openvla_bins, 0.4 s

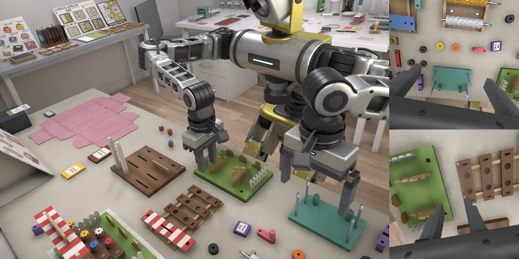R 35 94 802, 12 83 54, -69 46 -56, 35. L 224 117 551, 12 84 54, -63 -36 69, 110. Base. Camera 617, -12 -84 -54

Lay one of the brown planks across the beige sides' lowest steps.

120 175 131 128 128 128 82 128 128 128 128 128 128 255 128 128 128
